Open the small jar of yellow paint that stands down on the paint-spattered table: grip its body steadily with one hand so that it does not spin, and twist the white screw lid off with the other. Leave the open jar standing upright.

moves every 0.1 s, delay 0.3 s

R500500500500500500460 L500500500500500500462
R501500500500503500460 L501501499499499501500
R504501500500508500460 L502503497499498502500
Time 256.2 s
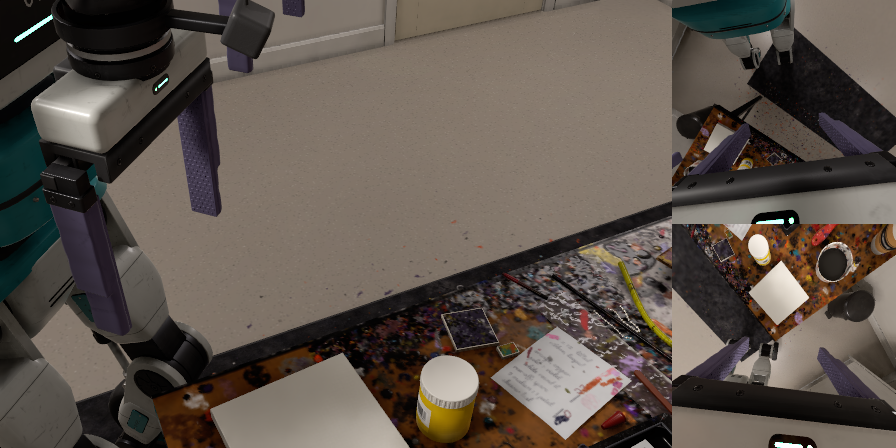C541 R470597354500600500466500406128e405542318 L484590434500600500534500594128e487536508

R508502501500516500460 L505506493497495504500
R512503501500526500481 L507510489495491506500
R518504502500537500500e511491510 L510514485494488508500
R522505502500546500500e515489513 L513517480492485511500
R525505502500552500500e517490514 L515518478490484512500
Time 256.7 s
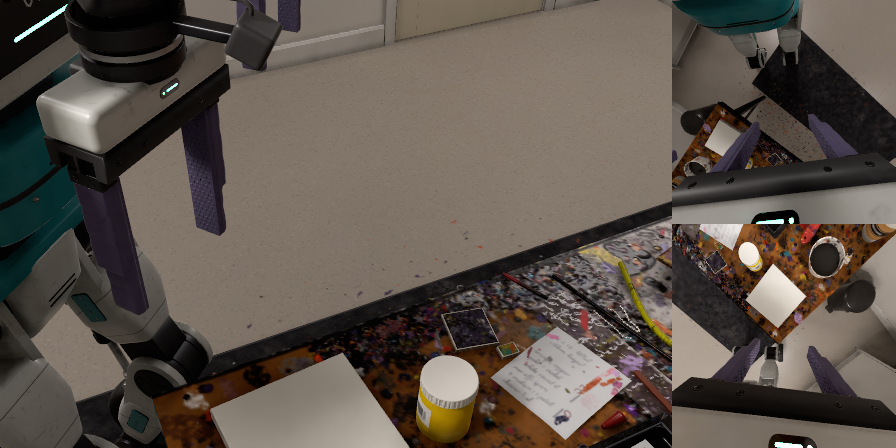C541 R472598354500600500449500414088e406542319 L486592432495600496528505596090e488537508

R526507502500555500500e518492515 L516519477490483513500
R526507502500556499500e518492517 L516520476490482513500
R526507502500556499500e518493517 L517519476489482513500
R526506502500556499500e519494518 L517518476489482512500
R526507503500556500500e520499516 L517519476490482512500
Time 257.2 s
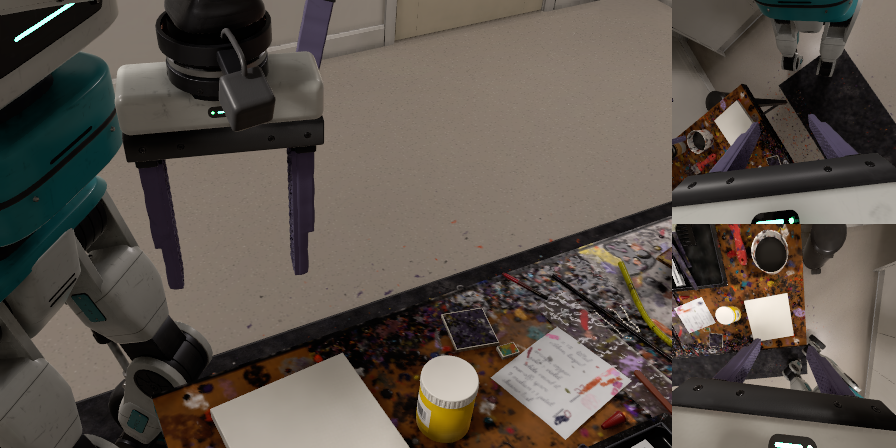C541 R485601355499600500400499492085e415537327 L494602420477594476495524597090e493547509

R525508502500556500500e521504513 L517519476490482513500
R525509501499556499500e521505514 L517519476490482513500
R526509502499556499500e521509513 L517519476489483513500
R525509503500556499500e521509514 L518518476489483512500
R525511502500556499500e521513512 L518518475490482512500
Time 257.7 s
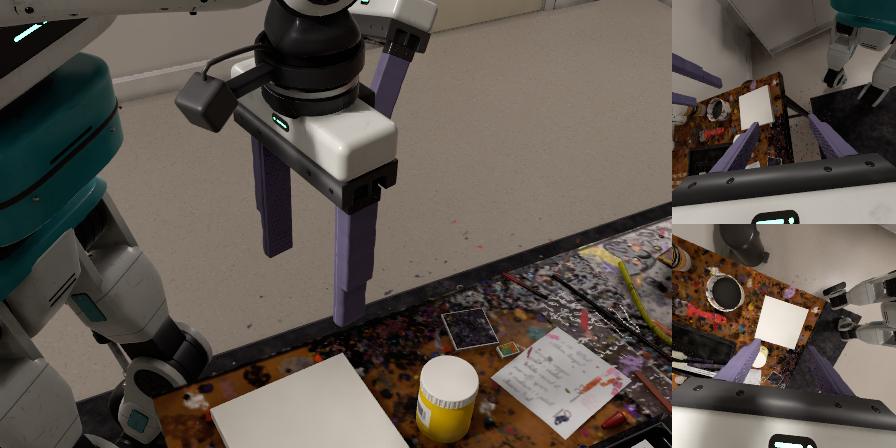C541 R500605357499600500447499585085e427535336 L504613407469580449455535582090e498560511

R524511502500556500500e521514514 L518518476490482513500
R524512502500556500500e521516515 L518519476490482513500
R524513502499556499500e520515516 L518519477490482513500
R523514502499556499500e520519515 L517519477489482513500
R522515501500556500500 L517519476489482512500e498535496
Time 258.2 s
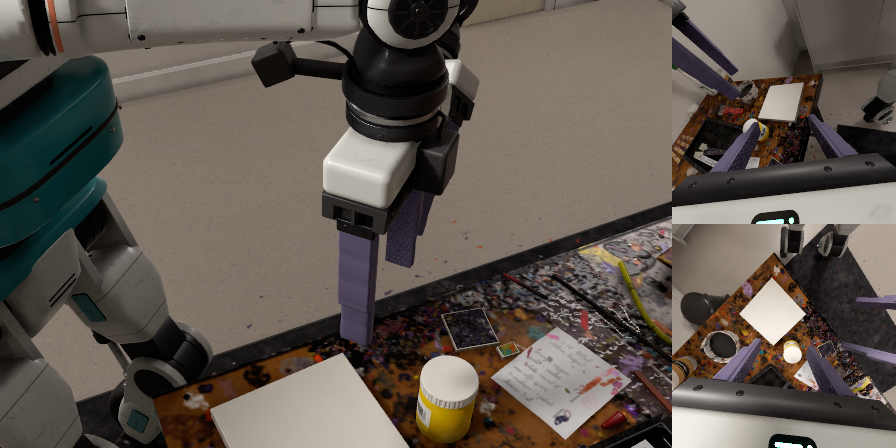C541 R514611358499600501550500586085e439542344 L514623393473560425423533554090e500575512

R520518501500555500500 L517520477490482512500e496538495
R519519502499555499500 L515520478490482513500e494538493
R515519502499551499500e513521514 L514519480491484512500e491538491
R511518500500545500500 L511517482492486510500
R507517499500537500500 L508515486493488508500
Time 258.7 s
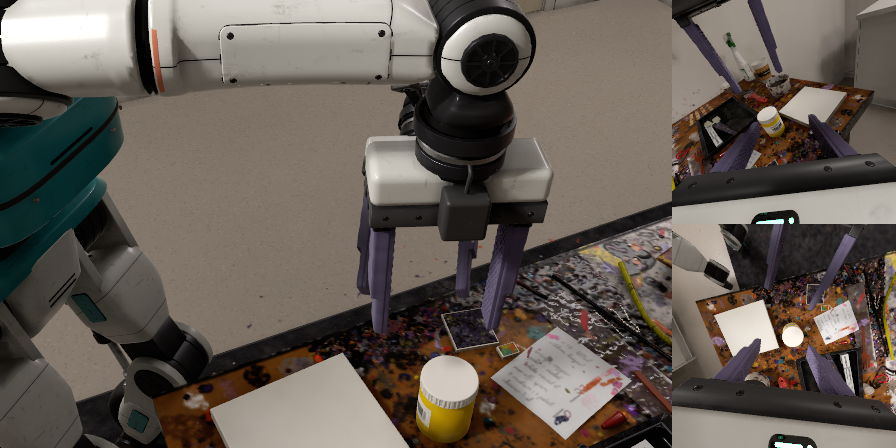C541 R526620359499600500600501496085e450553355 L524635381489539408403518519090e499593510

R504513501500529500500 L506512489494490506500
R501509501500521500500 L503509493496493504500
R501506500500513500500 L501506495498496503500e494513497
R500503499500506500500 L501502497499497502500
R500501500 L500501499
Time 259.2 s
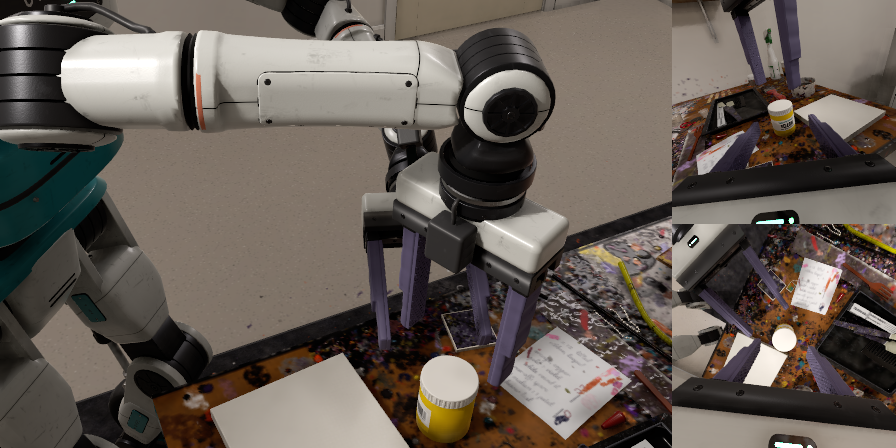C541 R530629360500600501571501430085e455562361 L529643373506526404400502494090e495610505

hold
R500500500499500500500
hold
R500500500500500500489 L500500500500500500480
R500503500 L500503496
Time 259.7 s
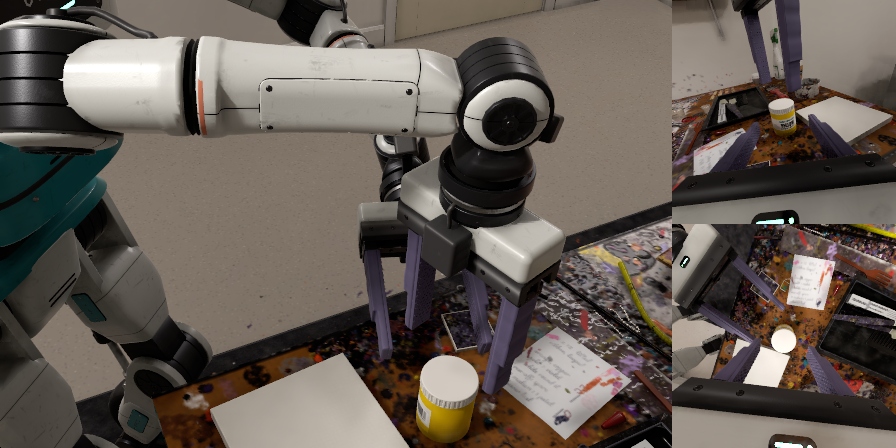C541 R530630360500600500565500424085e456563361 L529644372509524403400500491090e493613504

R500507500 L501507491
R500512500 L502510483
R500516500 L502512475
R500517500 L502510473500500500500
R500515500 L502506476
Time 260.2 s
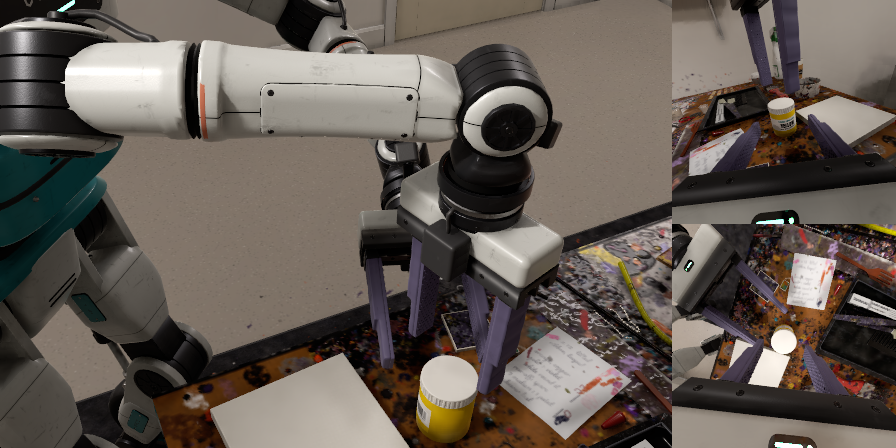C541 R530632360500600500565500424074e456563361 L530646369509524403400500491077e493615502

R500512500 L502503482
R500510500 L501502488500500500469
R501507500 L501501494
R500504500
hold
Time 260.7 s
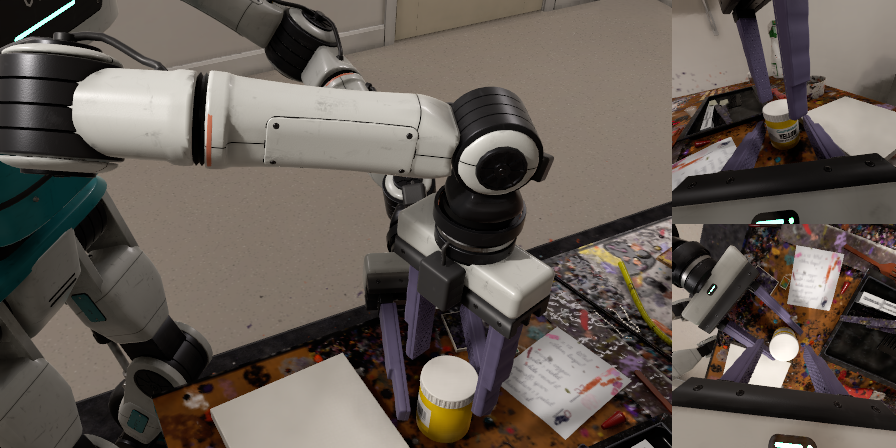C541 R530640360500600500565500424074e456566359 L531650356508524403400500491070e490618487

L500499500
hold
R500500500500500500465
hold
hold
hold
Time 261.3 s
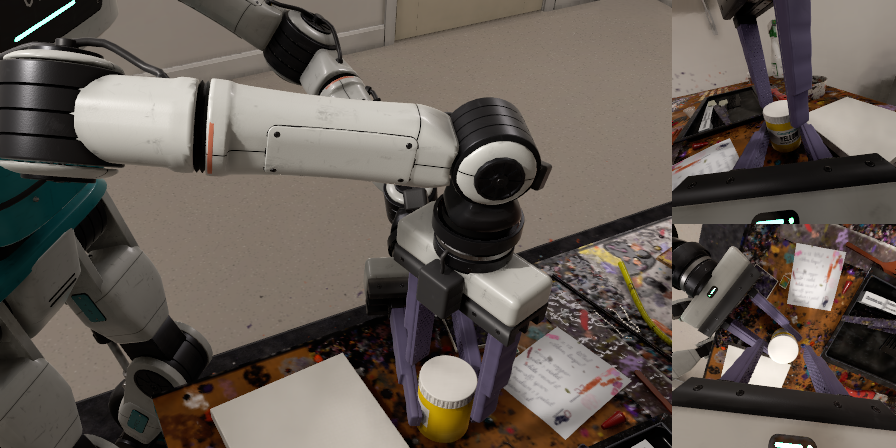C541 R530642360500600500565500424074e456567359 L531650356508524403400500491050e490619485

hold
hold
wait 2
R501500500500495500500
R501500500500487499500
R500500500500475499500
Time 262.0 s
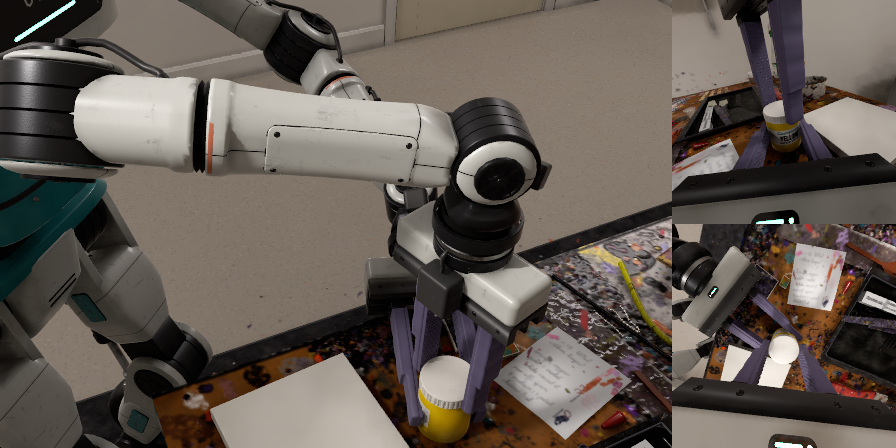C541 R530642360500600500565500424053e456567359 L531650355508524403400500491050e490619485

R500500500500464500500
R500500500500453500500
R500500500500446500500
R500500500500444500500
R501500500500443499500
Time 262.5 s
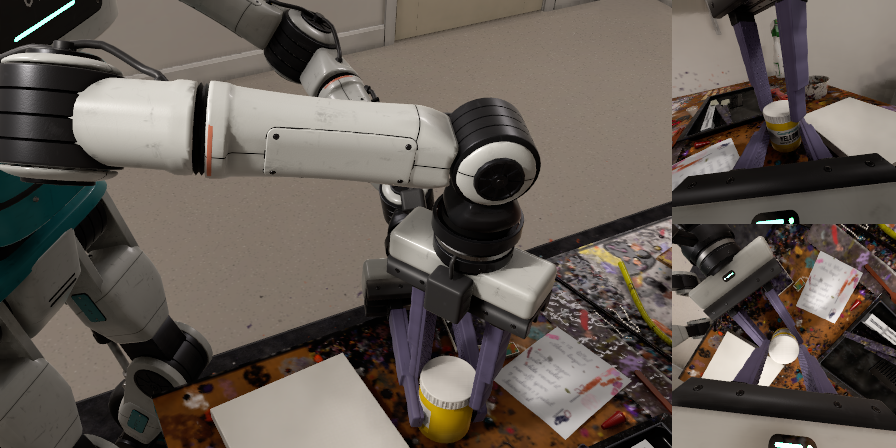C541 R530642360500600500586500449053e456568359 L531650355510524404401500489050e490618486

R501500500500443499500
R501500499500444500500
R501500499500444500500
R500500500500444500500
R500500499500444500500
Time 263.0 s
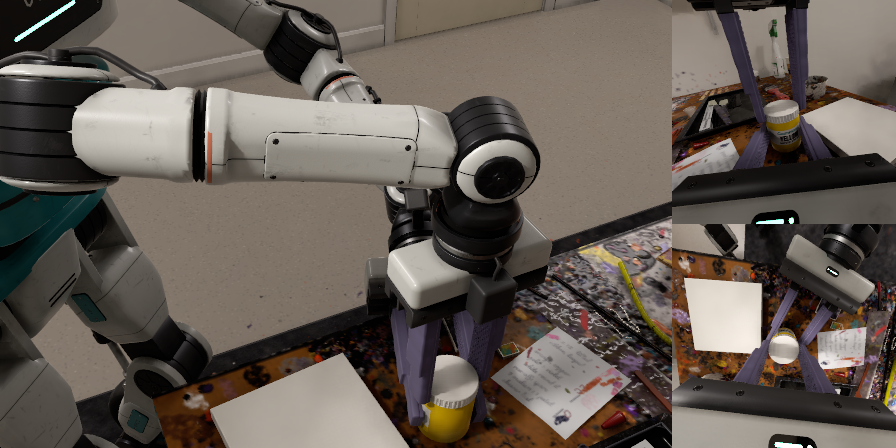C541 R530642360500600500586500551053e455568357 L531650356509524403400499491050e490619485

R500500500500443500500
R501500500500443500500
R500500500500444500500
R500500500500444500500
R500500500500444500500
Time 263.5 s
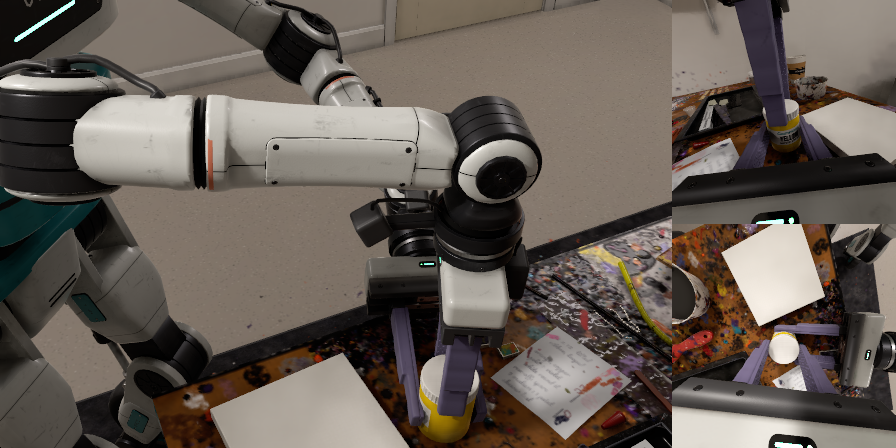C541 R530641360500600500494500600053e456570357 L531650356509524403400499491050e490619485

R501500500500444500500
R500500500500443500500
R500500500500443499500
R500500500500444499500
R501500500499444500500
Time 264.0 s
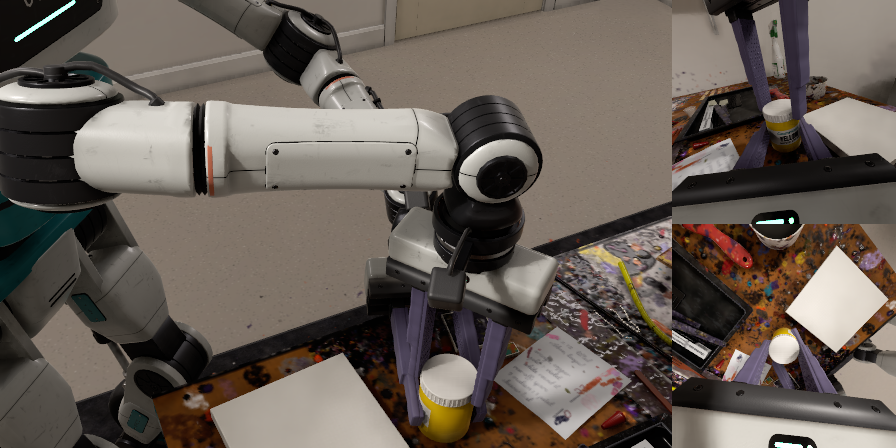C541 R530641360500600500409499542053e456571357 L531650356509524403400499491050e490619485

R501500500499444500500
R501499500500445500500
R500498500500448500500
R501498500500461499500
R501498500500475499500
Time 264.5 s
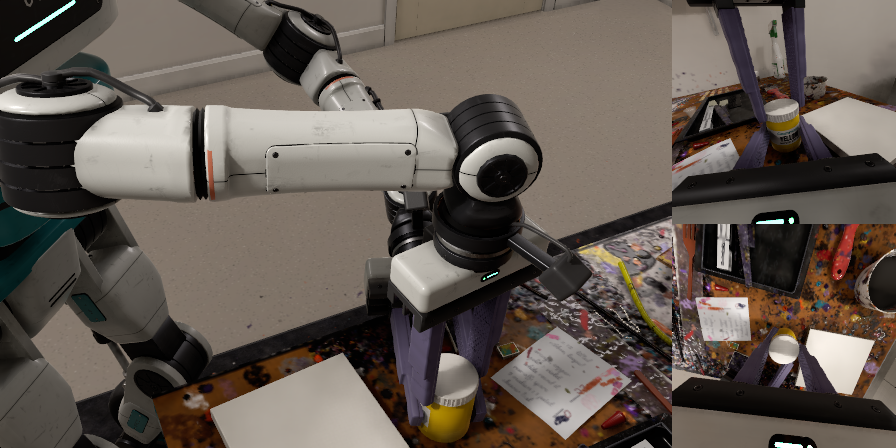C541 R530641360500600500421500439053e455572356 L531650356509524403400500491050e490619485

R500496500500488500500
R500494500
R500494500
R500495500
R500497500
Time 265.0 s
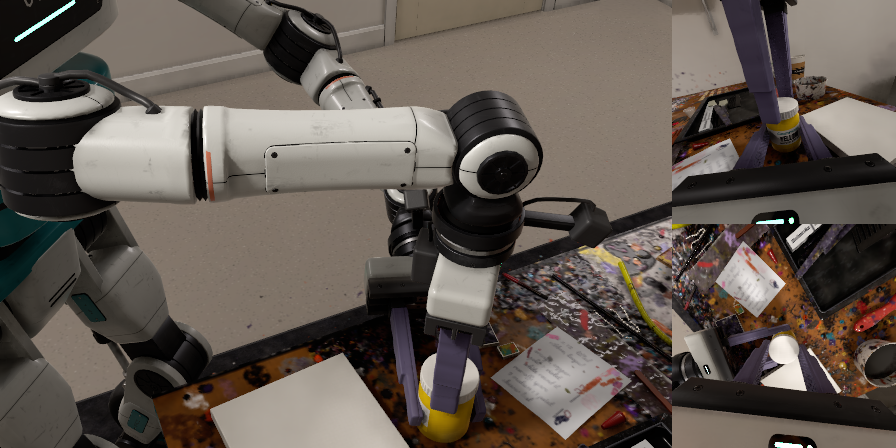C541 R530640360500600500473500404053e455572356 L531650355508524403400500491050e490619485

R500499501500499500500
hold
hold
R500499499 L500500500500500500520
R500498500
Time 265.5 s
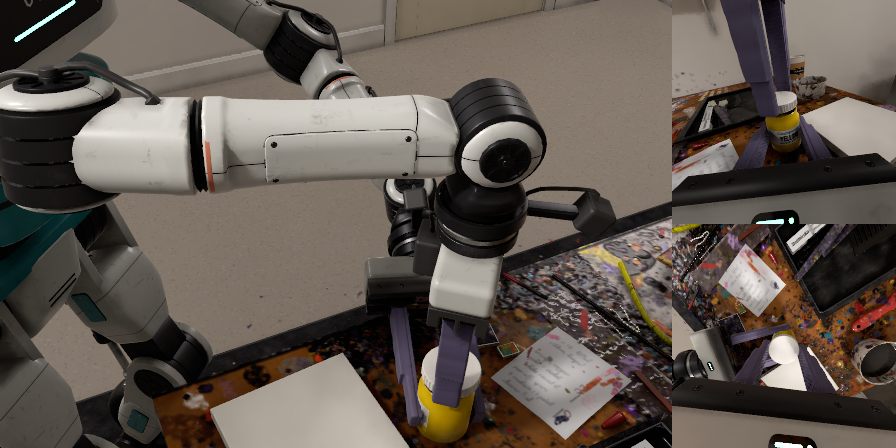C541 R531638360500600500473500404053e456571357 L531650355508524403400500491050e490619485

R499496502
R498494503
R498493505
R497493507 L500500501
R496494510 L500499505
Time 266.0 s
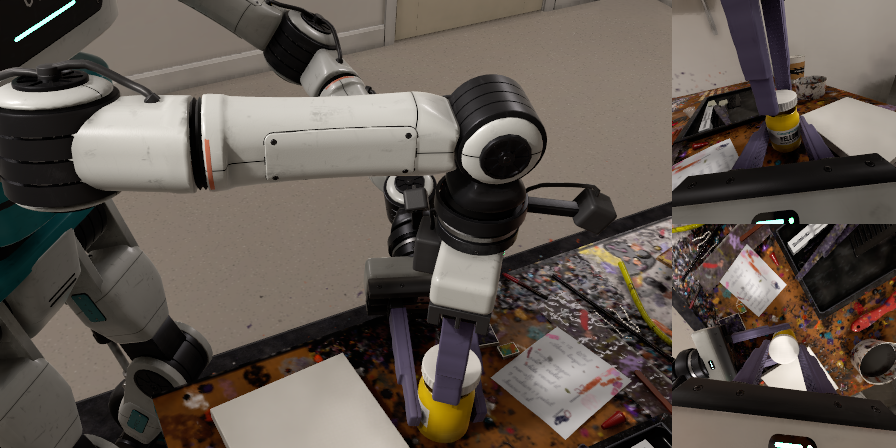C541 R531637360500600500473500404053e455570356 L531650356508524403400500491063e490619485

R495494512 L499498511
R494495516e497490497 L498496521
R493497518 L498495532
R492500520 L497493544
R492503521 L496492552
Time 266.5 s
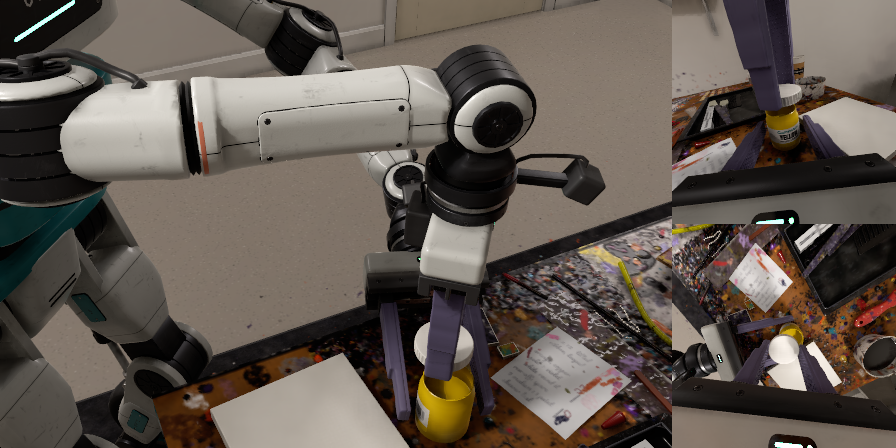C541 R529633365500600500473500404053e454567354 L531650358508524403400500491070e491618488

R492510521 L495492558e494492557
R493517520 L495492560e489492556
R494524515 L495494554
R496528509 L496495544
R498528504 L497496531
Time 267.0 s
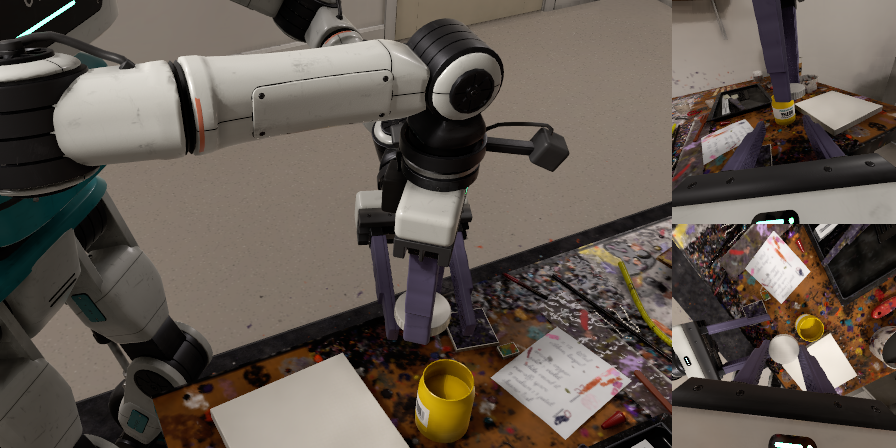C541 R524634376500600500473500404053e453564352 L529646383509524403400500491070e491615515

R500525502 L498497519
R500522502 L499499508
R500519501
R500515500
R500511500
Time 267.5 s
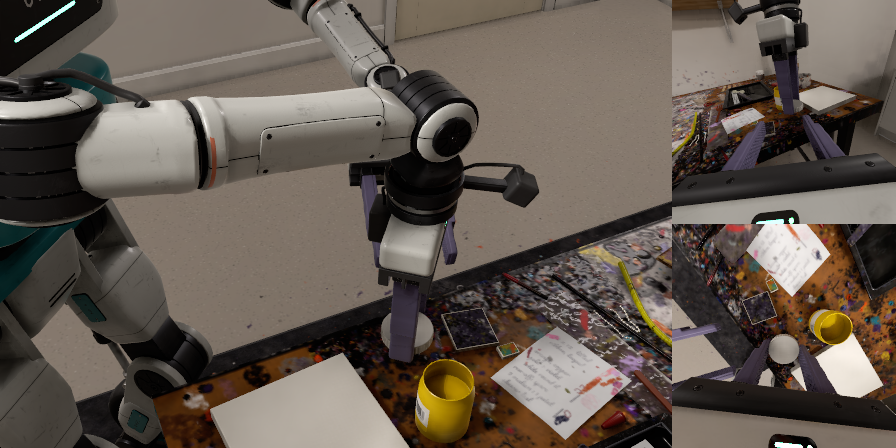C541 R522649380500600500473500404053e454571352 L526643405509524403400500491070e483612534

R500507500
R500504500500500500520
R500502500
hold
hold
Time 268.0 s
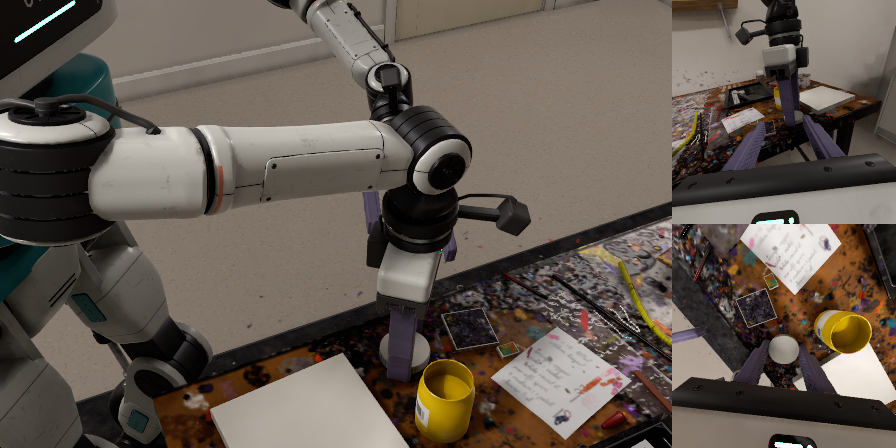C541 R522656381500600500473500404053e454575352 L526643405508524403400500491070e483613534

hold
hold
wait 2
R500495500
R500489500
R500479500
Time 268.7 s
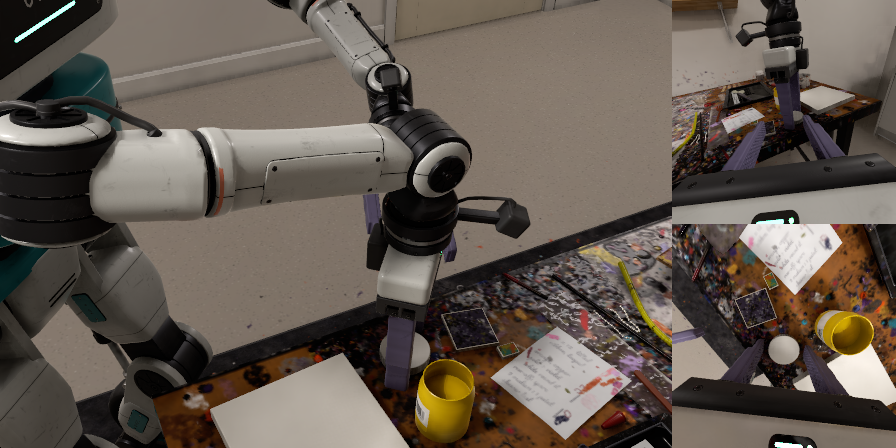C541 R522657381500600500473500404073e454575352 L526643405508524403400500491070e483613534

R500470500
R500461500
R498455500
R494456500
R490462500
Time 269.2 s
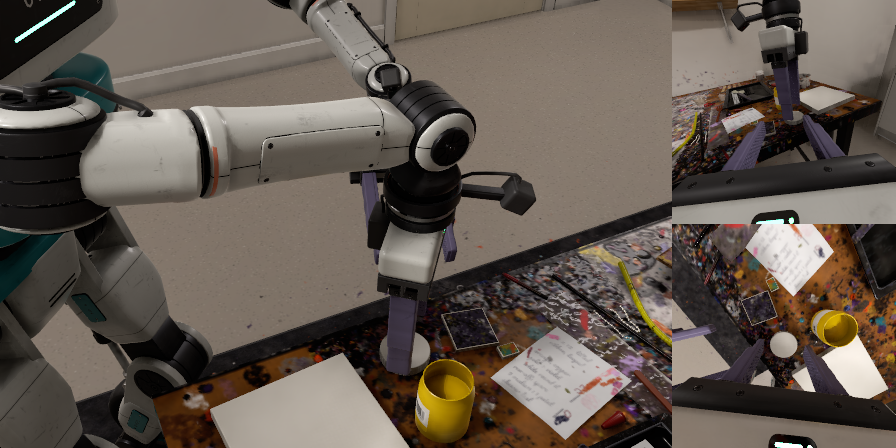C541 R522648381500600500473500404073e454571352 L526643405508524403400500491070e483613534

R489475500
R490487501e494488495
R494495500
hold
hold
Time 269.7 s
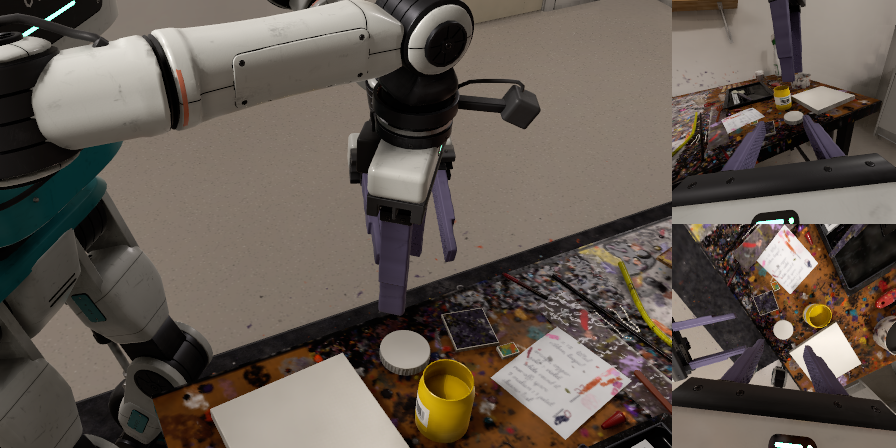C541 R519628381500600500473500404073e450560349 L526643405508524403400500491070e483613534

hold
hold
hold
hold
hold
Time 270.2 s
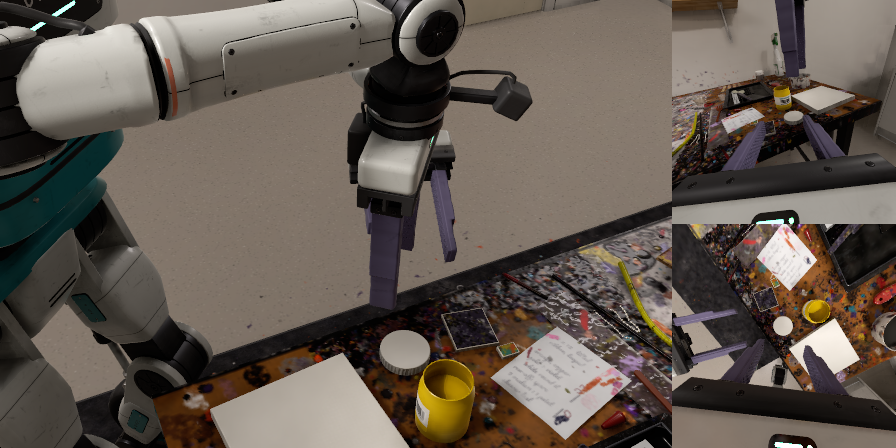C541 R517626381500600500473500404073e449558348 L526643405508524403400500491070e483613534

hold
hold
hold
hold
hold
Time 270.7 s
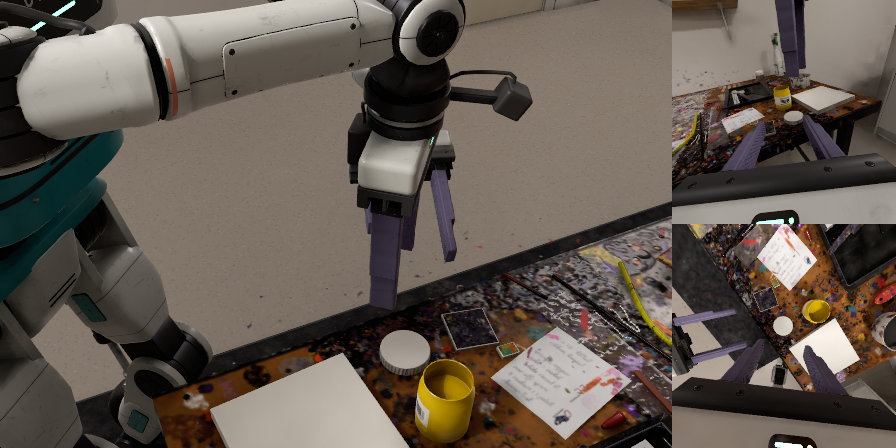C541 R517626381500600500473500404073e449558349 L526643405508524403400500491070e483613534

done
